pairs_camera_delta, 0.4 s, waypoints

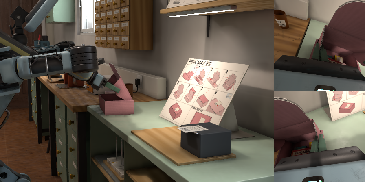R -92 -5 1659, 84 47 26, 21 16 -96, 3. L -138 -31 1837, 84 41 35, 34 9 -94, 3. Base. Camera 362, 0 -99 -15

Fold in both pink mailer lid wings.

R: position x=-10 y=+30 z=+3 rotation rx=+0.8 ry=-2.5 rz=-6.4 grip=-3 | L: position x=-10 y=+32 z=+3 rotation rx=+4.6 ry=+4.2 rz=-6.8 grip=-3 | base forward=+1 left=+0 turn_left=+0.0
